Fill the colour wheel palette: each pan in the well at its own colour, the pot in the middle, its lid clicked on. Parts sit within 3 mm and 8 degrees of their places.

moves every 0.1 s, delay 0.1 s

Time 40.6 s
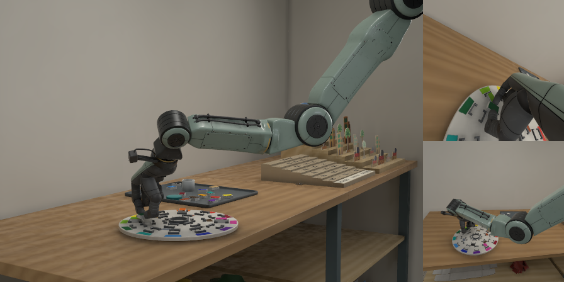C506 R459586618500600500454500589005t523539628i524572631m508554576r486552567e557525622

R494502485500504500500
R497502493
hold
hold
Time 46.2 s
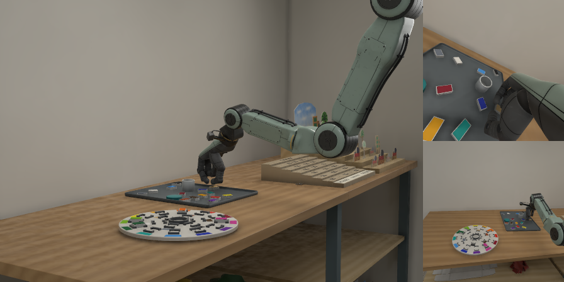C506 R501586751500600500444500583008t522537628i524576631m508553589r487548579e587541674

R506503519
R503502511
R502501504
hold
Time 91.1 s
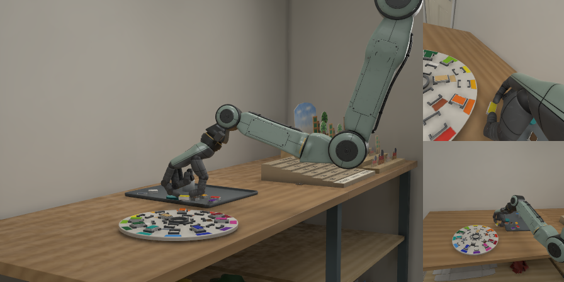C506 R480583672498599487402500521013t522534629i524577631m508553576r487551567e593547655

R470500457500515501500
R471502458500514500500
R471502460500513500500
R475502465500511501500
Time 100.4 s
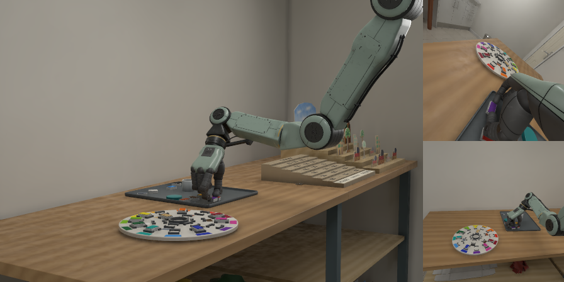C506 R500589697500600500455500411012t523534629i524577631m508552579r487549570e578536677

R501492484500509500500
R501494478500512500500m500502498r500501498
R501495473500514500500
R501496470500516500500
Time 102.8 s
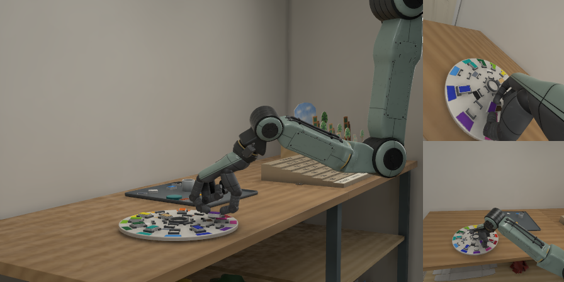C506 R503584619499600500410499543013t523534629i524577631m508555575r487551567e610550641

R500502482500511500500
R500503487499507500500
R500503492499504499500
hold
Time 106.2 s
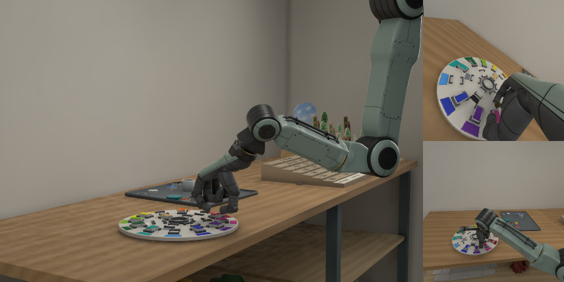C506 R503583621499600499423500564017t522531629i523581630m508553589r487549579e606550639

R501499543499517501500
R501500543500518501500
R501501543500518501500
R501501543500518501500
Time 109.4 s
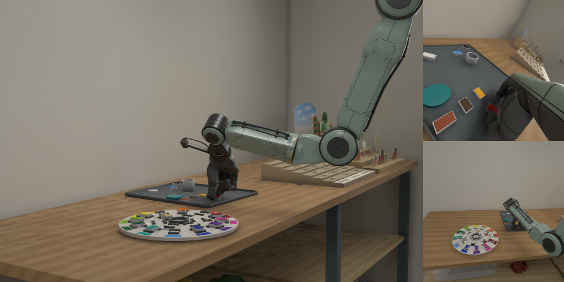C506 R504591710488599505536500593011t522535629i524576630m508553589r487549579e586544655

Rt500502500i500498500m500500499r500500499
Rt500501500i500501500m499500500r500499500
Rt500502499i500498499m500500499r500500499
Rt500501500i500501500m500500501r500500501
Ri500499501
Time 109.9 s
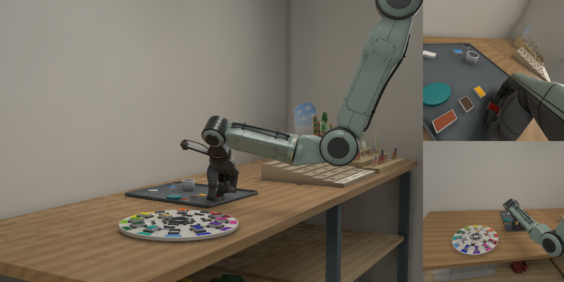C506 R504592710488599505536500593008t523536628i524575630m508552589r487548579e586545655

Rt500504501i501496501
hold
Ri501495500
Rt500500499i500499499r500500499
Rt500502498i500497498m500500497r500500497
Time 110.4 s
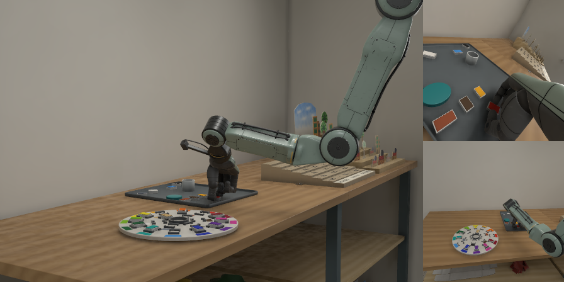C506 R504592710488599505536500593005t522539629i524573631m508553589r487548580e586545655

Rt500505497i500495497m500499496r500500496
hold
Rt501506498i501494498m500500496r500500496
R500498500m500500496
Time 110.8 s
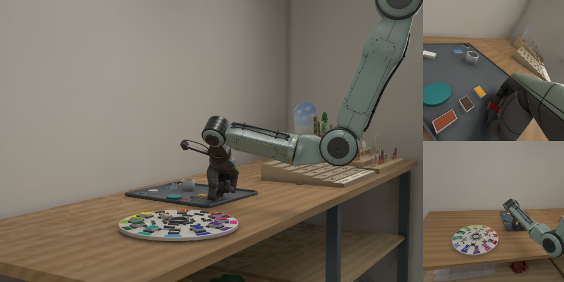C506 R504592710488599505536500593004t522539628i524572630m508552586r487548576e586545655

R500496500m500500496r500500497
R500494500m500500496r500501497
R500492499
R499490495500497500500m500500496r500501497
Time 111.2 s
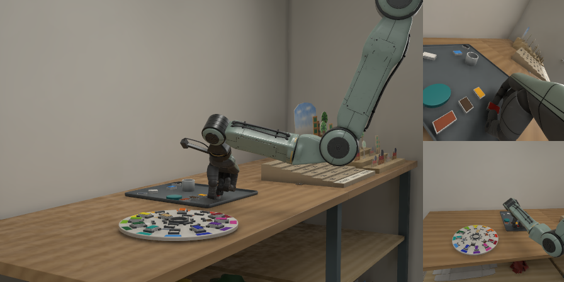C506 R504591710488599505536500593004t522539628i524572631m508552581r487549572e586545655

R498490490500493500500
R498493484500490500500m500501497r500501497
R497495480500487500500
R496496477500484500500
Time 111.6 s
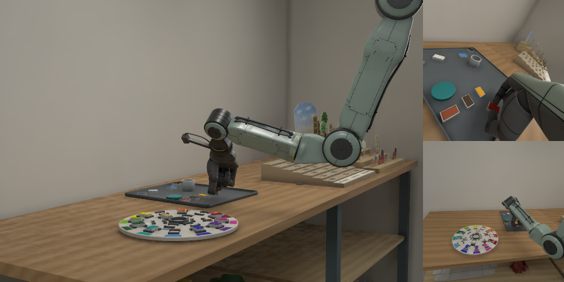C506 R503587706487599504527500596004t522539628i524572631m508552577r487550569e589545653

R496496475500483500500m500501499r500501499
R496497473500483500500
R496498473499482500500
R496499474499482500500
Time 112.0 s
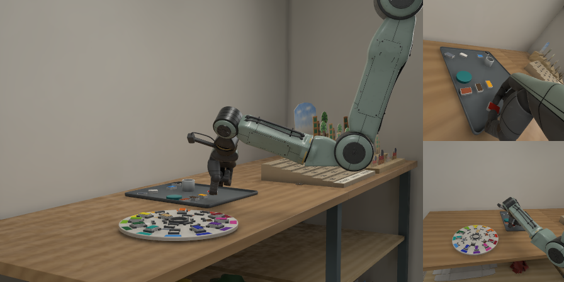C506 R501585693487599500499499600005t522539628i524572631m508554576r487551567e597548649

R496499474500483500500
R496499474500483500500
R496500474499483501500
R495500474499482501500
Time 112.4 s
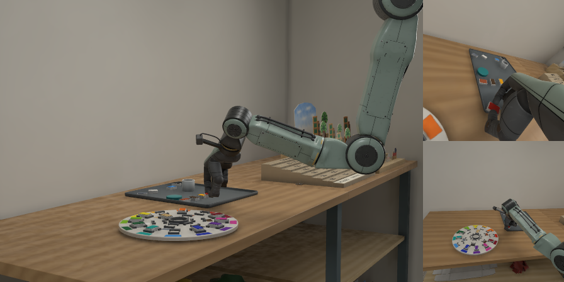C506 R500585682488599498475499597005t522539628i524572631m508554575r487551567e602549647

R496500474500482500500
R496500474500483500500
R496501474499483500500
R495500474499482500500
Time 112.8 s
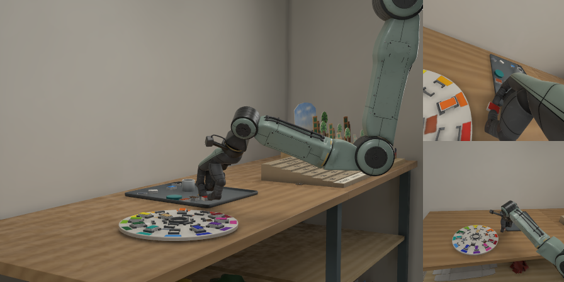C506 R498585670489599494450499587005t522539628i524572631m508554575r487551567e607550646

R495501474499482500500
R496502474499483501500
R496502476500484501500
R496502479500486500500
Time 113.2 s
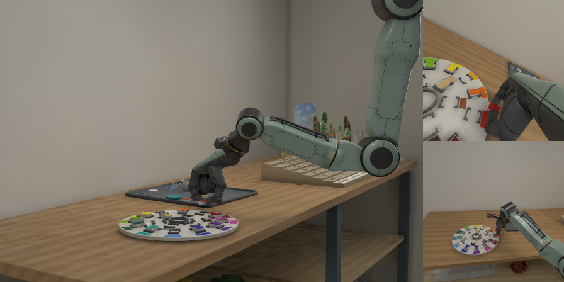C506 R496586657491599491426500568005t522539628i524572631m508554575r487551567e610550645

R497503482499489500500
R498503488499492500500
R499503492500494500500
R499502496
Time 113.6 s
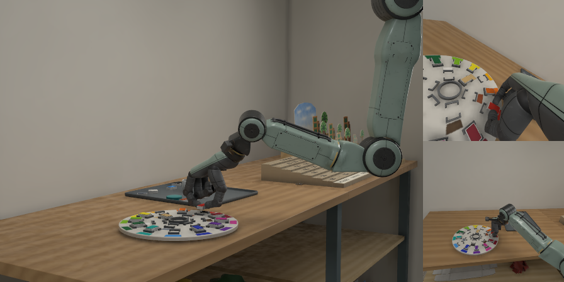C506 R495587651493599490417500556005t522539628i524572631m508554575r487551567e610550645

hold
R500500500499500500500
hold
hold
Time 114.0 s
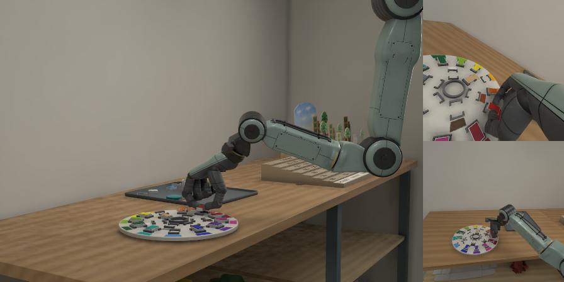C506 R495587649493599489416500554005t522539628i524572631m508554575r487551567e610550645

R500501500
R500502499500501500500
R500503499
R500504499
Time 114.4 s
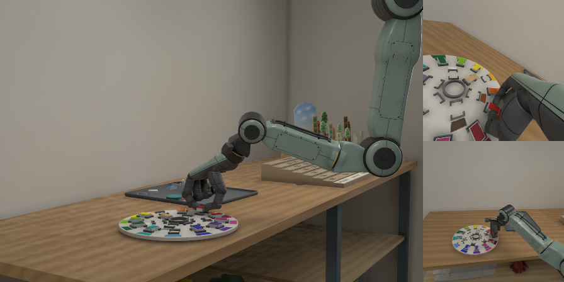C506 R495588649493599489416500555005t522539628i524572631m508554575r487551567e610550645

R500504500
R500504500
hold
hold
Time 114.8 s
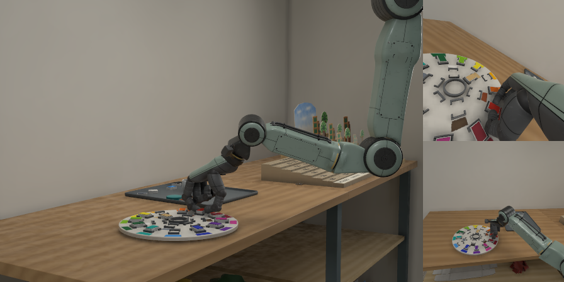C506 R495589649493599489416500555005t522539628i524572631m508554575r487551567e611550645

hold
Rt500503499i500497498
Rt500500501i500499500
Rt500499500i500501500
hold
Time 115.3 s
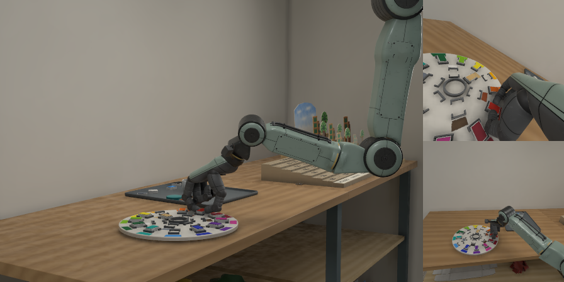C506 R495590649493599489416500555006t522538629i524573631m508554575r487551567e611550645

Rt500499499i500501499
Rt500498500i500501500
Rt500498500i500502500
Rt500499500i500501500
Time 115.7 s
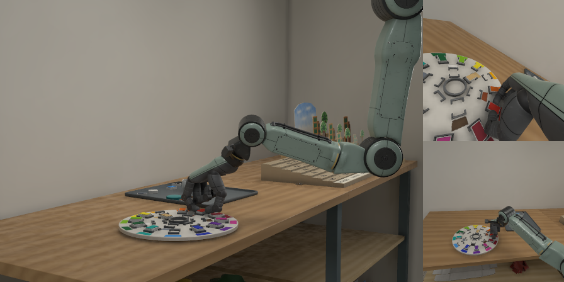C506 R495590649493599489416500555009t522536628i524574631m508554575r487551567e611550645

R500499500t500501500i500501500m500500501r500499501
R500498500t500501500i500501500m500499507r500498506
R500495500r500497508
R500491500m500500507r500498508
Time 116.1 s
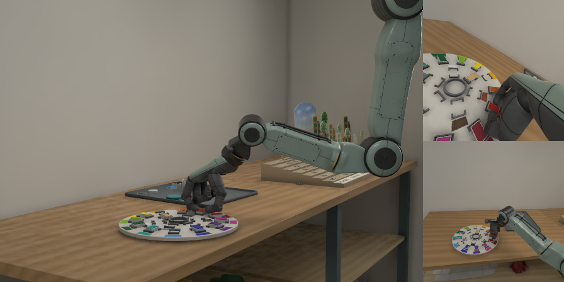C506 R495589649493599489416500555008t522537628i524576631m508553579r487550571e611550645

R500487500m500500507r500499506
R500484500m500500506r500500504
R499486500m500499505r500500503
R500493500
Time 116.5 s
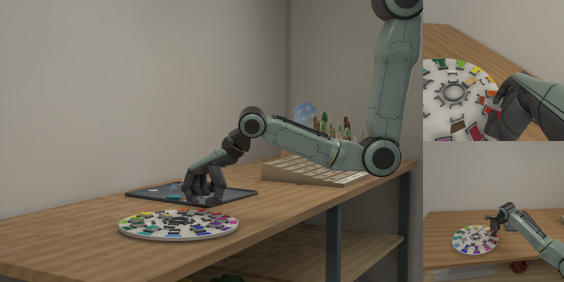C506 R495583649493599489416500555008t522537628i524576631m508553588r487548578e610550645

hold
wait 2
R500499500
hold
Re498506500
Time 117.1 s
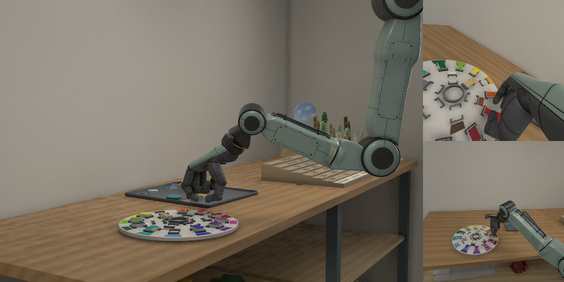C506 R495582649493599489416500555008t522537628i524576631m508552589r487548580e609550645

Re497510500
Re496512500
Re495513500
Re494515500
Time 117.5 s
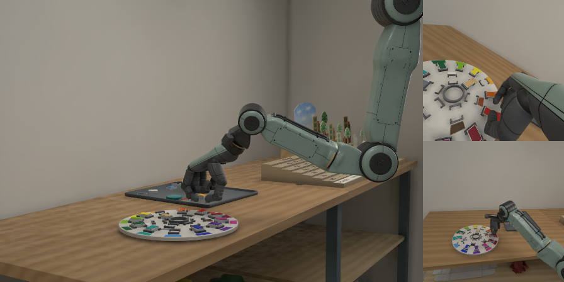C506 R495582649493599489416500555008t522537628i524576631m508552589r487548580e608554645

Re493516500
Re492517500
Re491518500
R500499500e490518500
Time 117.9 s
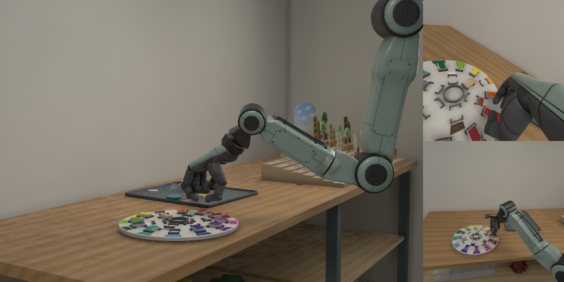C506 R495582649493599489416500555008t522537628i524576631m508552589r487548580e605561645

Re490518500
Re489518500
Re489518500
Re489518500
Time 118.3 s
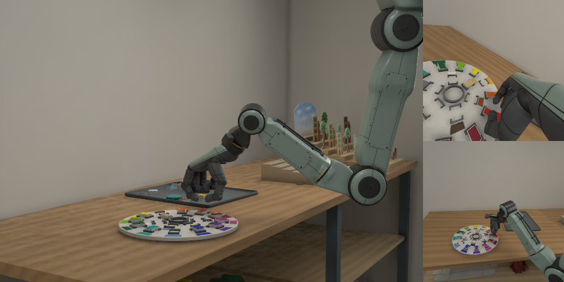C506 R495582649493599489416500555008t522537628i524576631m508552589r487548580e600571645

Re488517500
Re488517500
Re489514500
R500501500e491511500
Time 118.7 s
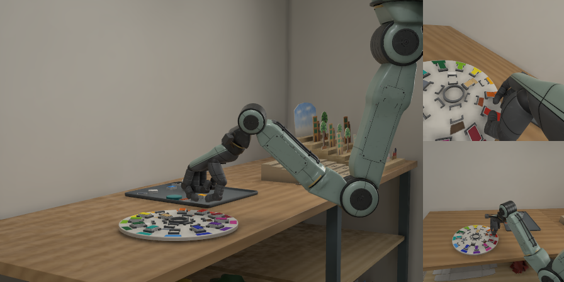C506 R495582649493599489416500555008t522537628i524576631m508552589r487548580e596577645

Re493509500
hold
Re497504500
hold
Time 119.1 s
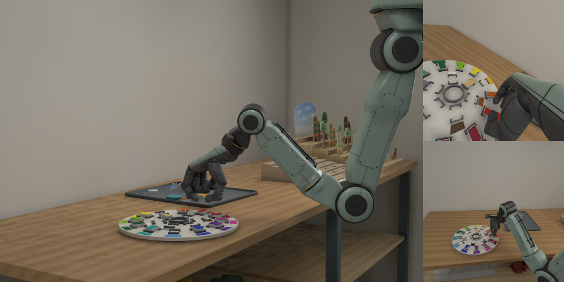C506 R495582649493599489416500555008t522537628i524576631m508552589r487548580e592581645

hold
hold
hold
R496498506501502500500
R492495513501504500500
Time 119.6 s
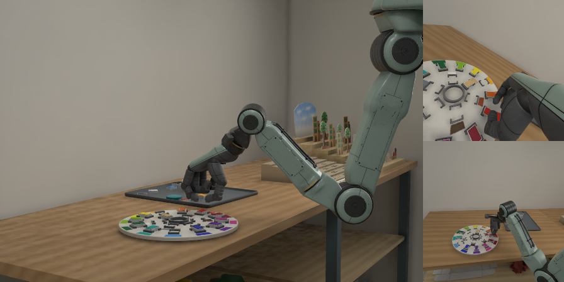C506 R495582649493599489416500555008t522537628i524576631m508552589r487548580e591581645

R487495521501507499500
R483496529501509499500
R478498536501512499500
R475500542502514499500
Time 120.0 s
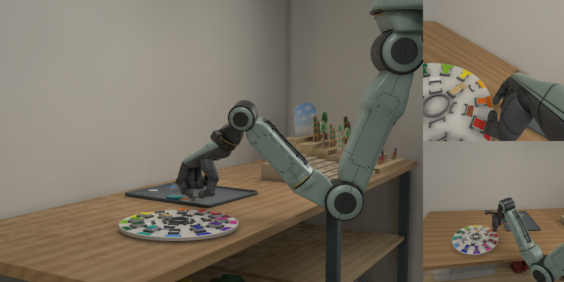C506 R488580660493599491424500564008t522537628i524576631m508552589r487548580e582578647

R473501545502515499500
R473501545502515499500
R472501545502515499500
R472502545502515499500
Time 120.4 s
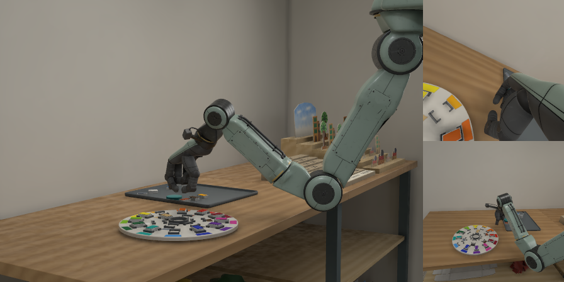C506 R476580680494600495440501580008t522537628i524576631m508552589r487548580e569571653

R472503546502515499500
R472503546502515499500
R473504544502515499500
R474504542502514499500
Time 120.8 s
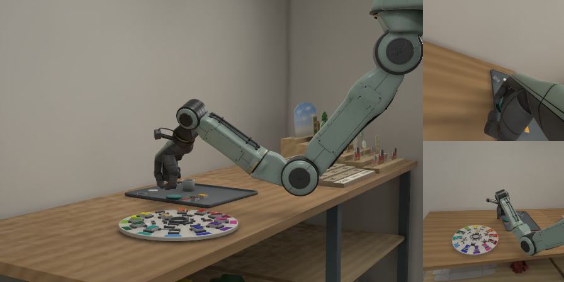C506 R465581697496600497457501590008t522537628i524576631m508552589r487548580e559563658

R477504538502512499500
R479503534501511499500
R480503531501511500500
R482504528501510500500
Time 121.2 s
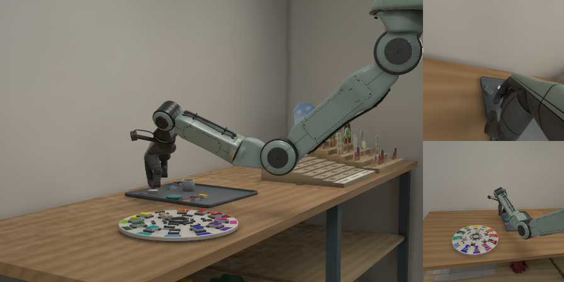C506 R454583715499600499475501597008t522537628i524576631m508552589r487548580e547550665

R485505525501508499500
R487504520501506500500
R490504515501505500500
R494503509501503500500
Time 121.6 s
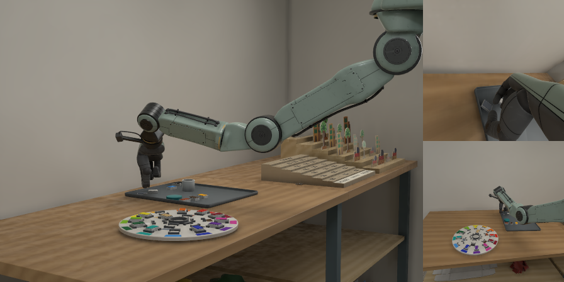C506 R447586727500600500489500599008t522537628i524576631m508552589r487548580e536533672

hold
hold
hold
R500502500
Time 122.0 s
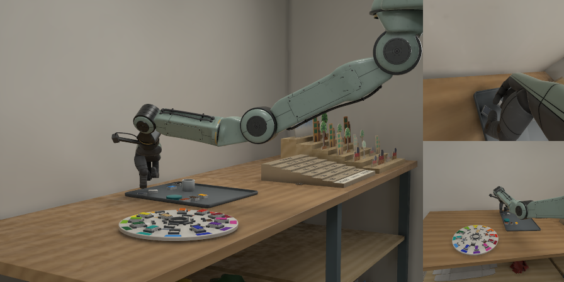C506 R446586728500600500491500600008t522537628i524576631m508552589r487548580e535532672

R499506500500498500500
R498510500500497500500
R499510500
R500509500
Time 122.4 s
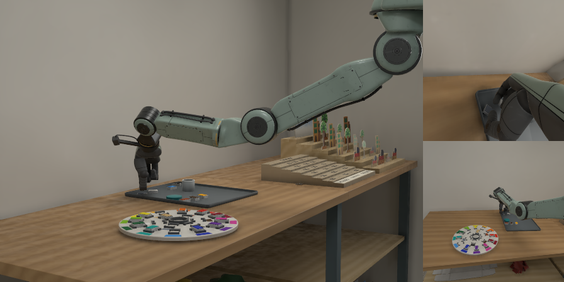C506 R446589728500600500488500599008t522537628i524576631m508552589r487548580e535532672

R500507500
R500504500
hold
hold
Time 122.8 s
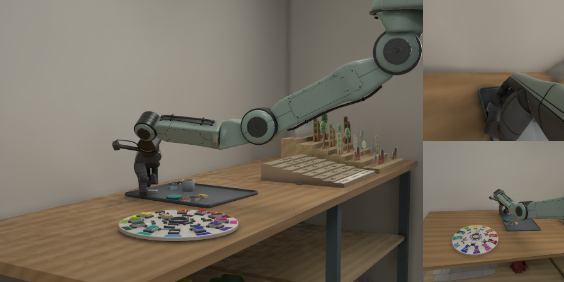C506 R446591728500600500488500599008t522537628i524576631m508552589r487548580e535532672

Ri500498500
Rt500504501i500495500
Ri500495500
Rt500503500i501494500
Rt500498499i500498499
R500501500t501501498i501497498m500500499r500500499
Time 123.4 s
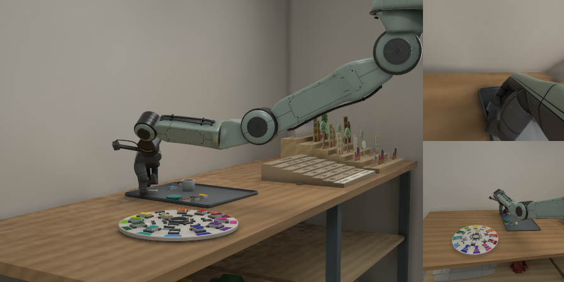C506 R446591728500600500488500599004t522539629i524572632m508552589r487548580e535532672

Rt501503498i501497498m500500497r500500497
R500499500i501497499m500500496r500500496
R500497500t500505498i500496498m500500496
R500494500i500495498m500500496r500500496
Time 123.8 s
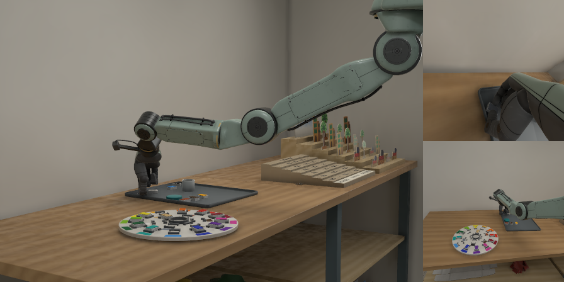C506 R446591728500600500488500599004t523538628i525571631m508552587r487548577e535532672

R501491498500499501500t501506498i501494498m500500496
R503490491500497500500i501494497m500500496r500500497
R505491482500495500500t501507497m500500496r500501497
R507492473500493500500m500500496r500501497
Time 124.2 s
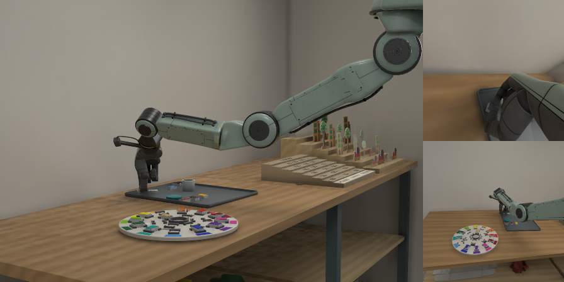C506 R446587726500600500485500599004t522538629i524571631m508552581r487548573e538538670

R509495467500491500500
R510496460500489500500m500501497r500501497
R512497453499487499500
R513497450499486499500
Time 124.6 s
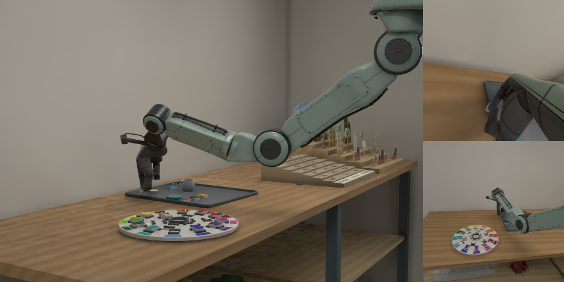C506 R451585710499600501470499596005t522538629i524571631m508553577r487550569e547551662

R513498449500486499500m500501499r500502499
R513499449500486500500
R513499449499486500500
R513499449499486499500
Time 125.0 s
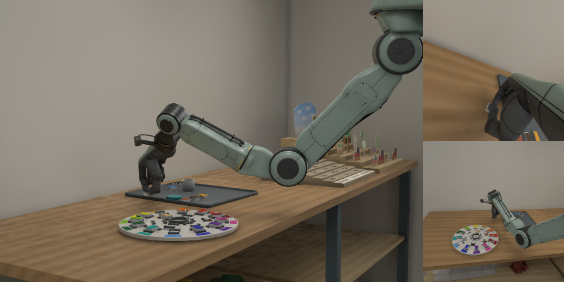C506 R457584687499600501451499587005t522538629i524571631m508554576r487552568e556562652

R513499449499486499500
R513500448499486499500
R513501449500486499500
R513501449500486500500
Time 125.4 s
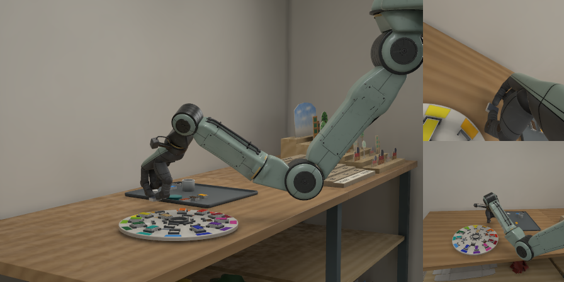C506 R462583668499600500435499576005t522538629i524571631m508554576r487552567e562566646

R513500449499486500500
R513501449499486499500
R512502449499486499500
R512502450499486499500
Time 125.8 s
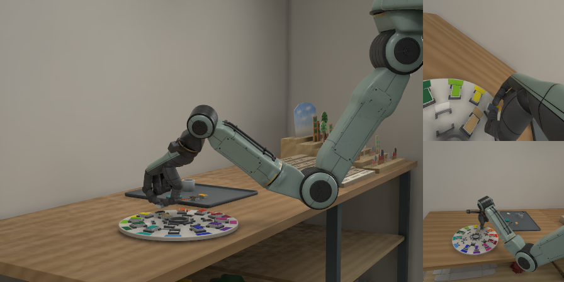C506 R468584645499600501421499561005t522538629i524571631m508554576r487552567e569571639

R513502452499487500500
R511502457500488500500
R509502464500490500500
R507503473499493500500
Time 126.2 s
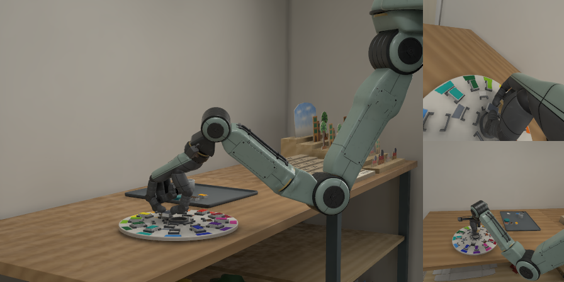C506 R475585622499600501409499542005t522538629i524571631m508554576r487552567e575573632

R505503482499495499500
R502502490499497499500
hold
R500500500
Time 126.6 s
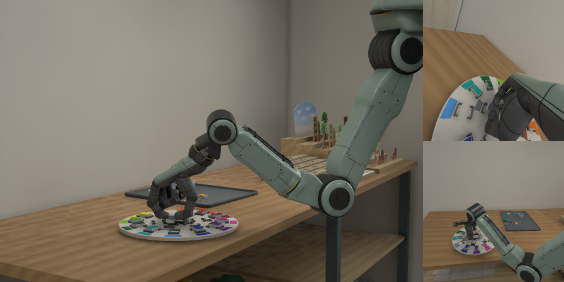C506 R476586615500600500407500536005t522538629i524571631m508554576r487552567e576574631

hold
hold
R500501500500499500500
R499503499
R499505499500499500500
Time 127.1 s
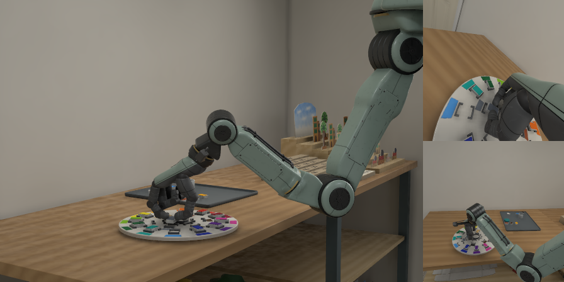C506 R476586615500600500406500535005t522538629i524571631m508554576r487552567e576574631

R500505500
R500504500
R500503500
R500503500
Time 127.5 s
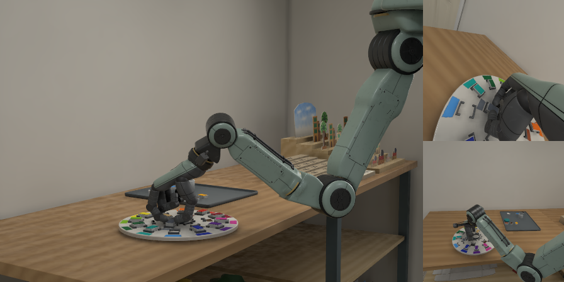C506 R476588615500600500406500534005t522538629i524571631m508554576r487552567e577574631

hold
hold
Rt501506498i501495498
Rt500503499i500497499
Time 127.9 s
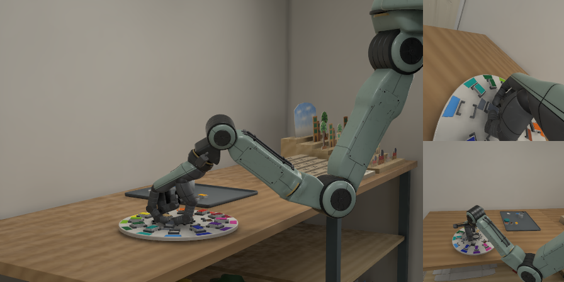C506 R476589615500600500406500534005t522538629i524571631m508554576r487552567e577574631

Rt500499500i500501500
hold
hold
Rt500498500i500502500
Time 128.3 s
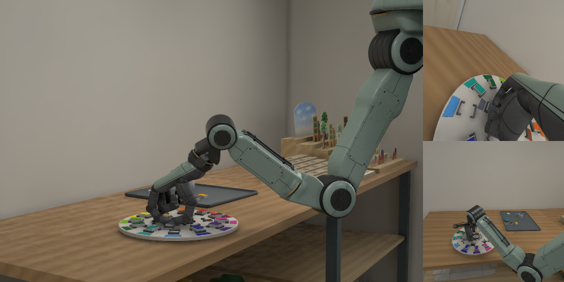C506 R476589615500600500406500534006t522537629i524572631m508554576r487552567e577574631

Rt500496500i499505500m500499505r500498504
Rt500493502i499508500m500498508r500497507
Rt500494500i499508500m500498509r500497508
Rt500497500m500500507r500499507
Rt500500499m500501506r500500505
